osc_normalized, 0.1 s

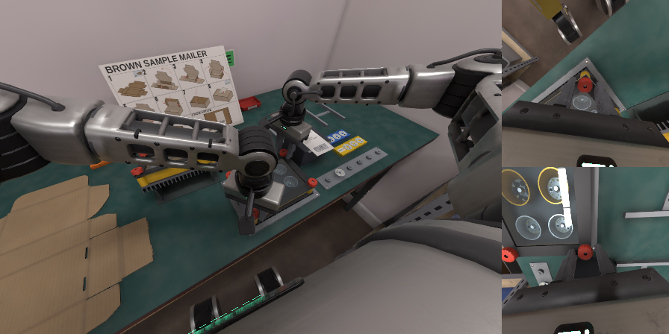R 434 -283 70, 0 0 -100, 95 30 0, 36. L 275 -105 71, 0 0 -100, 70 71 0, 36. Base. Head -23 50. Camera 111 -30 458, 59 -25 -77, -39 -92 0

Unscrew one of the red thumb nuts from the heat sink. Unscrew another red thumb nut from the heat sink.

[0.001, 0.000, 0.002, 0.000, 0.000, -0.325, 0.35, 0.000, 0.000, 0.000, 0.001, 0.000, -0.328, 0.35, 0.000, 0.000, 0.000, 0.000, 0.000]
